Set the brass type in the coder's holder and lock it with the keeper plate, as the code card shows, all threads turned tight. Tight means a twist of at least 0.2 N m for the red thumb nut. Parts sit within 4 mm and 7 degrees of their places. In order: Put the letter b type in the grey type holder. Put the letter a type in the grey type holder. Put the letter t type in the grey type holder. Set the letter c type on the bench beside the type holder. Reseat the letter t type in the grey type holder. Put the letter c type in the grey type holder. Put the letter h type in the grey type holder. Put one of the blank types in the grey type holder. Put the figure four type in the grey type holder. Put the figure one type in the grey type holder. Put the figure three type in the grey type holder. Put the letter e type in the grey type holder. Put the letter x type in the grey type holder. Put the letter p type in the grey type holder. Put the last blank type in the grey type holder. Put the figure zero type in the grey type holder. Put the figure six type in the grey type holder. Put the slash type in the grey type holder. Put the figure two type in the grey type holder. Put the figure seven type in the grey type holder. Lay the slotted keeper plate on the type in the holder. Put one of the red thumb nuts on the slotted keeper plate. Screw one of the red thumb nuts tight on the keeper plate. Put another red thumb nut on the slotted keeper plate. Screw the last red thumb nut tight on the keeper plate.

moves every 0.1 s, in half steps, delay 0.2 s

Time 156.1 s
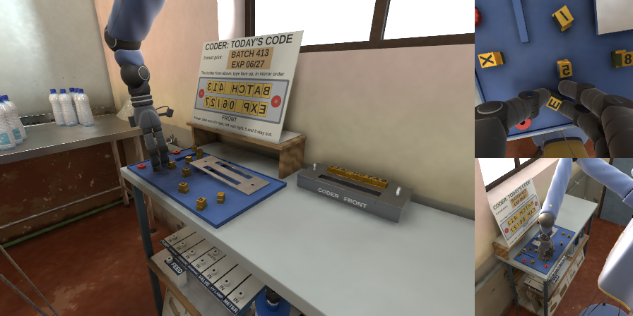C521 R433568422511599496554491416010t500484676i515515677m485517678e490417371

R523432489500522500500
R550432479497544500500e533468437
R580452469496560502500e549484422
R599478463496568505500e562502411
R609494458496572505500e572522404
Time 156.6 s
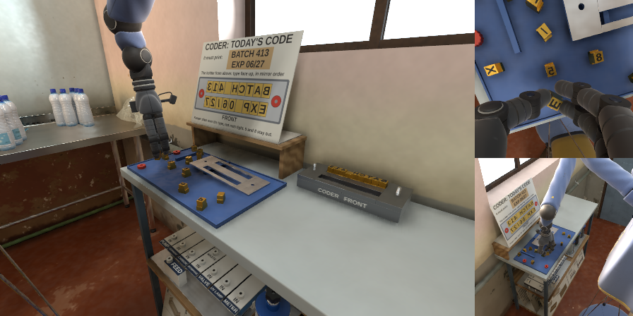C521 R438555420510599494539490409006t500485676i515510676m485517679e494409362

R611496457498576503500e568528403
R609498456498582503500m500489497
R608498457498586503500
R608496457498590503500
R609496456499592504500e551540386
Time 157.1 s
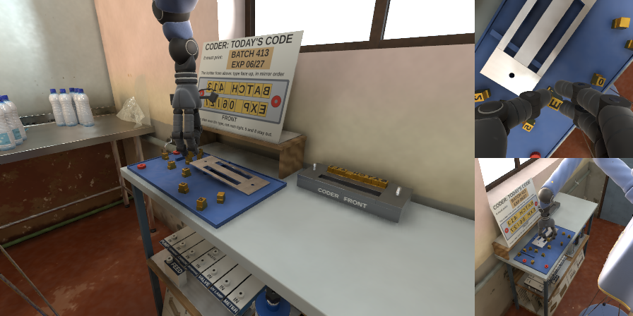C521 R467553409500599488473489404006t500485676i515510676m485517679e512413335

R609498456501594506500e545540380
R609498456502594504500e539544378
R609496453503596502500e532544375
R608496453503596502500e525544377
R607496454505596504500e518544380
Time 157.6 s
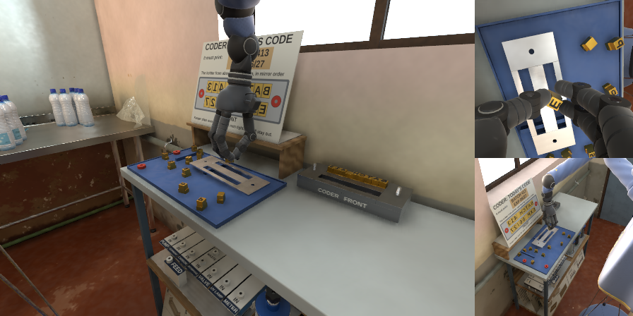C521 R493553399487599493415485450006t500485676i515510676m485517679e525424304

R607498454504596501500e513546383
R607496454504596501500e506542393
R605496455506594499500e501536404
R605496455506592499500e498536414
R605496455505590496500e495530425
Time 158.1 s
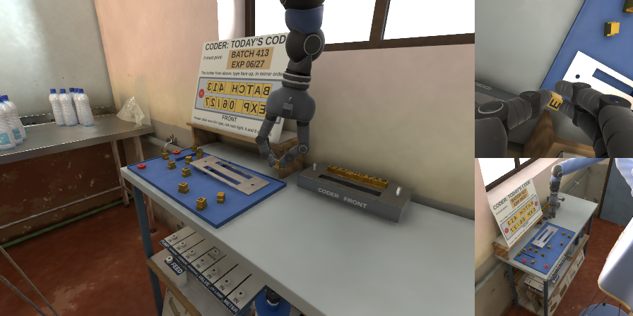C521 R526553386486598511411483542006t500485676i515510676m485517679e530434273

R605496455505586496500e495528439
R602496458505582496500t500506498i500499500m500489495e495526452
R594496462504576495500e496518468
R584498467502572494500e499516482
R569504473501566496500e502518494
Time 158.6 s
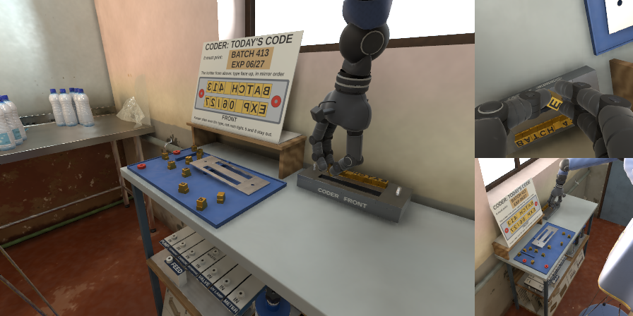C521 R555553374501598521469480593006t500485676i515510676m485517679e529441254

R552514479501558496500e503516502
R530522490501540496500
R508526499501520496500
R496516502500508497500
hold
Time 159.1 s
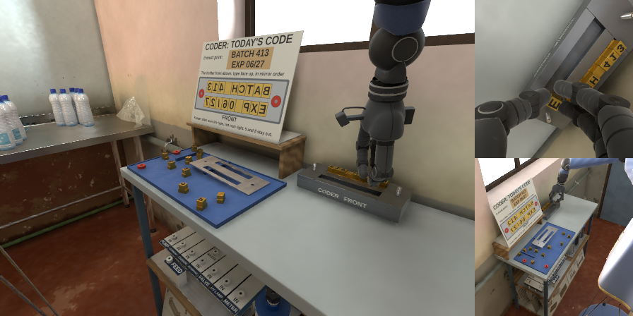C521 R573556367514597518522479595006t500484676i515509676m485516678e529445252

R496496502
hold
hold
R500498500502498501500
R501502498503498502500
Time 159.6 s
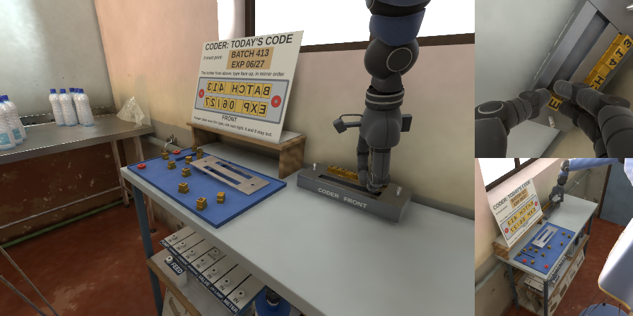C521 R573559367516597517526479594006t500484676i515509676m485516678e529446252

R500504497
R497504498
R497502498
R497500498
R498500499495498504500
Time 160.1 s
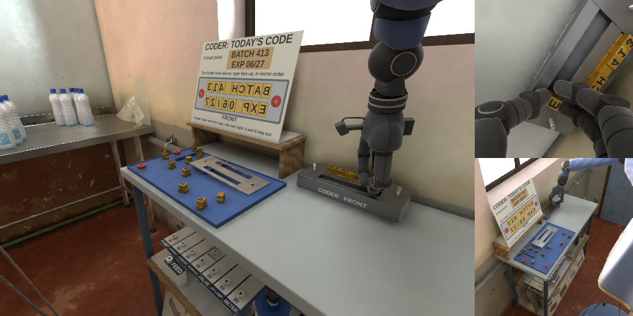C521 R573560367515597519525478594006t500484676i515509676m485516678e529447251

R499500502491500509500
R502502504489502512500
R502504504489502512500
R502504504490502510500
R503504502490502507500
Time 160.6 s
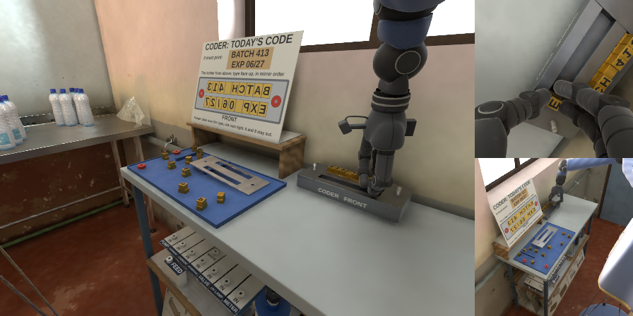C521 R573562367508599513527485595006t500485676i515509676m485517678e530447256

R502502501495502504500
hold
hold
Rt500504499m500491497
Rt500501500m500497499
Rt500499500i500501500m500501500
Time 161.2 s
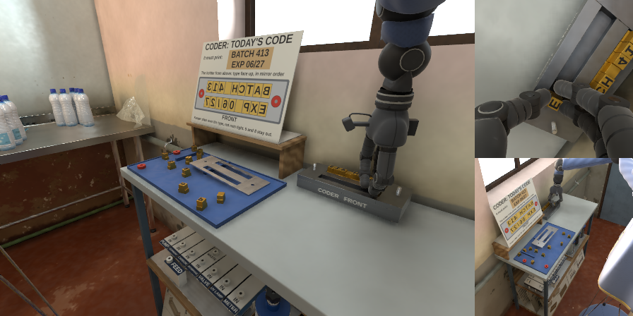C521 R574562367503600508528492596006t500485676i515509676m485517678e531446264

Rt500498500i500503500m500502500
Rt500496500i500504500m500503500
Ri500504500
Rt500496500m500502499
Rt500495501m500500499
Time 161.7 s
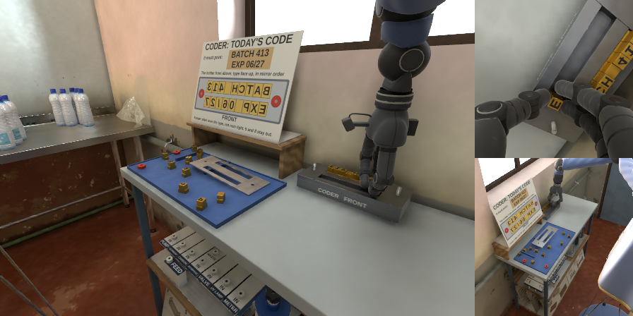C521 R574562367503600508528492596009t500484675i515511676m485520679e531446264

R498496499
R494476498t500495502
R482456494e496480492
R442458485t500499501i500503501e492480470
R401474480500498500500i500505501e491494454
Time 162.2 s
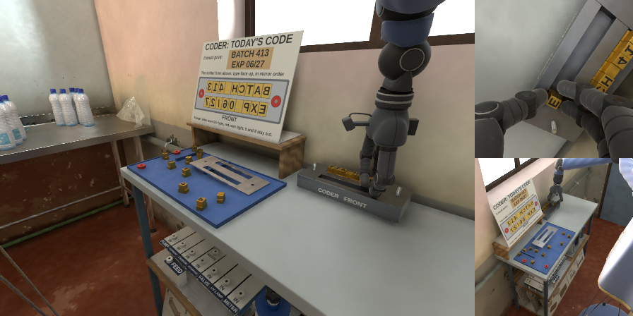C521 R574561367503600508528492596015t500479676i515514676m485521678e531446263

R378490501499490502500t500501500i500505502m500499500e496502475
R372494533499480502500e502498511
R372496560499472502500i500502501e506494539
R375496570500468503500e507494555
R378498572499466504500i500501500e509494563
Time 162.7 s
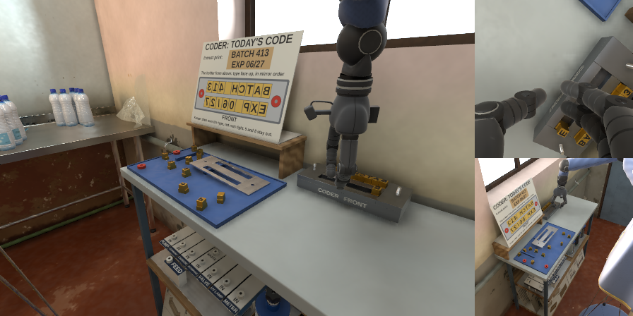C521 R550555367504600508521491597018t500479677i515518678m485520678e529442257

R380498576499464504500e509496573
R381498579499462504500e507496582
R384498579499460504500e503494591
R384498579500458503500e500494592
R385498580500458503500e497494596
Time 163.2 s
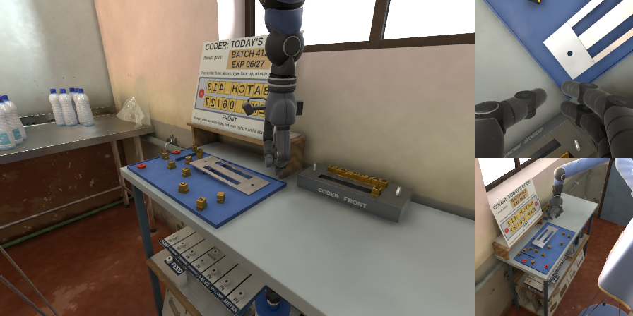C521 R522555384500600508494492599018t500479677i515519678m485520678e531439276

R384498579499456504500e493496601
R384496579499456504500e488496605
R384498579500456503500e482498610
R386498578500458503500e475496613
R385498577499458504500
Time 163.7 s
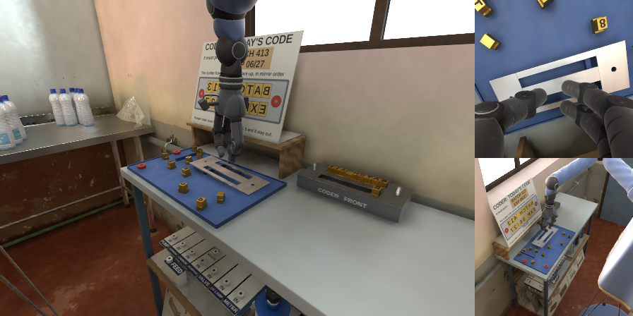C521 R488555406494600506453492588018t500479677i515519678m485520678e528436304

R384496579498458503500
R384496579499460502500e455498620
R386498578499462502500e449498618
R390498573500462503500e447500607
R399500568500464503500e443498599
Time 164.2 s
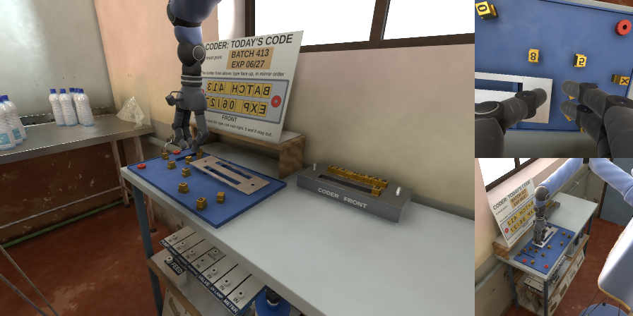C521 R461555425490600502426492567018t500479677i515519678m485520678e518434337

R416510555499468502500
R434520543500472500500
R461528526500478500500
R483530510502484501500
R496520502502492501500
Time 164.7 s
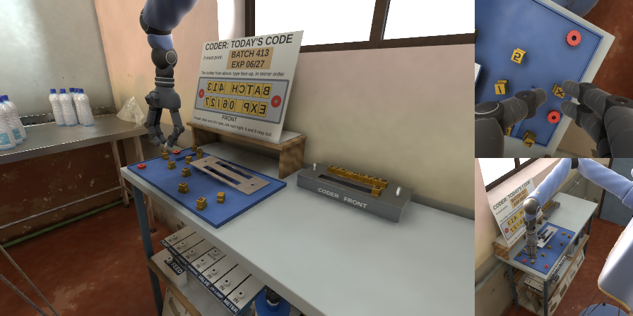C521 R434557443489599497408491537018t500479677i515520678m485520678e503434363

hold
R497498500
hold
R496500499
R497510498
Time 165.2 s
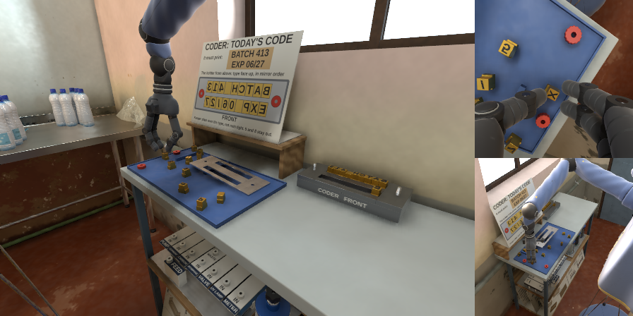C521 R432561444489599496405490530018t500479677i515520678m485520678e502437366

R496522495
R497524498
R497520500
R497512500
R497508498t500504500i500496500m500496500
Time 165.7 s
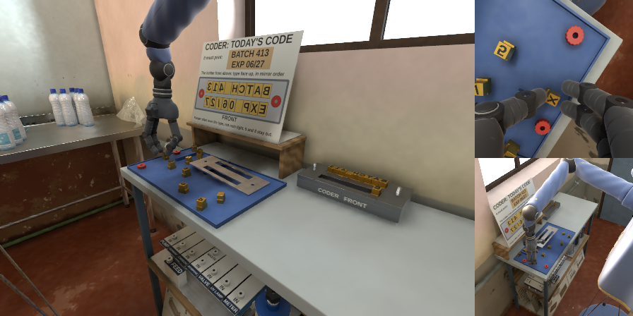C521 R431565444489599496405490530018t500479677i515520678m485520678e502440366

R498504499t500505500i500495500
Rt500505500m500495500
Rt500501500i500500499m500499500
Rt500503498i500499499m500497499
Rt500506497i500497499m500495498
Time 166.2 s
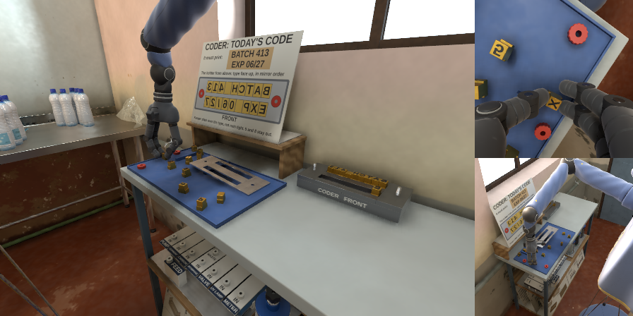C521 R431568444489599496405490530012t500482677i515516678m485517678e502442367

R497494500t500508496i500495498m500493497
R497472500t500507497
R502448497498502499500i500497499m500492497e500464490
R524430480500510500500t500506498e517452460
R554430460503522500500
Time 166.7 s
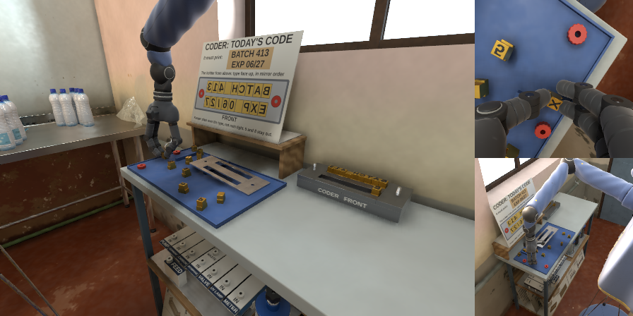C521 R431567444489599496405490530008t500484675i515512676m485517678e502440366

R586452439504530501500
R604478428504534501500
R612496423504538501500e569512367
R610498424504540501500e560512366
R608496423506542499500e550514366
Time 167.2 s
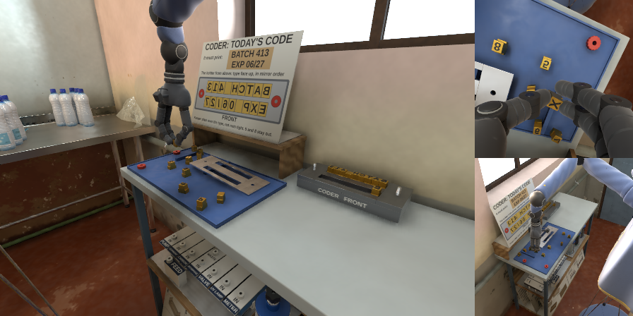C521 R449553432489599502413489549007t500485675i515510676m485517678e514433344

R608498423504544498500e543514366
R608498423504546498500e535514367
R608498423505546496500e529518365
R610496424505546496500e522516365
R610498424505548496500e513516373
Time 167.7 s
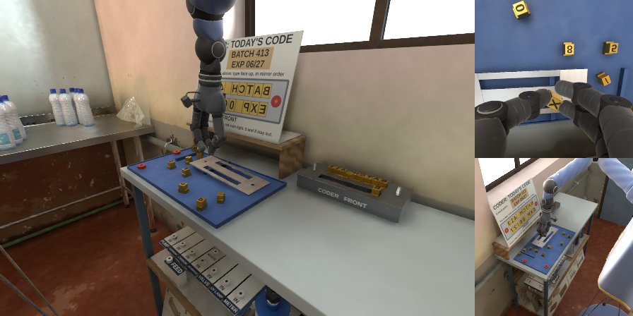C521 R479553412491599510439486578007t500485675i515510676m485517678e528436308

R608496423505548496500e505516380
R608496423505546494500e501516387
R608496423503544492500e496516396
R608498426503544492500e493516404
R610498427502542494500e491516410
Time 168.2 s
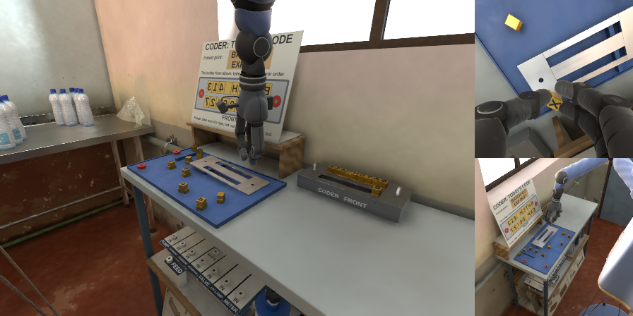C521 R509553392500598518477483596007t500485675i515510676m485517678e531440275

R612498428502540494500e489514423
R615498433502536494500e489514430
R617498441502532494500e490514449
R615498460501524496500e494508474
R609500483499516494500
